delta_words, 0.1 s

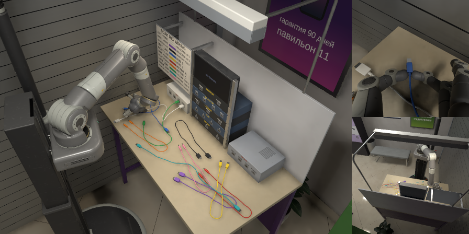R -304 1322 1471, -56 70 44, 50 -14 86, 7, tips 0 -18 158, 30 106 171, 0 13 161, -30 113 167. Camera 1338, 0 69 73, 100 0 0

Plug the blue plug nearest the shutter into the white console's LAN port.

R right 2 up 22 tipaway 1 tipleft 3 close 7t500508496i500494504m500489494r500492505
